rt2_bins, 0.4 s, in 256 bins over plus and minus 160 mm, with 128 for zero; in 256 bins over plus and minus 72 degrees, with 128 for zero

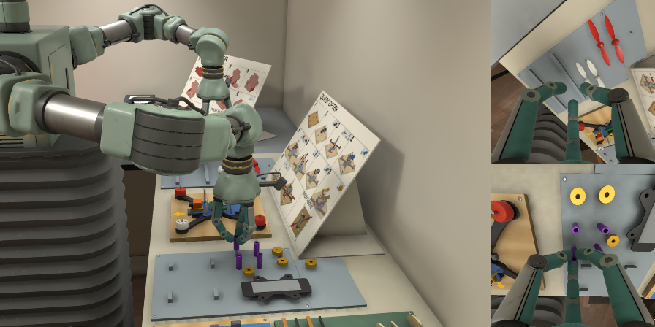R 465 -188 49, 0 0 -100, -48 -88 0, 6, tips 0 -10 146, 11 6 146, -10 6 146. L 448 303 131, 0 0 -100, 100 -5 0, 25, tips 0 21 147, 18 -10 147, -18 -10 146. Base. Camera 364 -1097 572, 12 92 -37, 99 -12 2

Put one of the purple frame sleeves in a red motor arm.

0 130 191 153 128 128 128 255 128 128 128 128 128 128 128 128 128 128 128 128 128 128 128 209 128 128 128 128 128 128 128 128 128 128 128 128
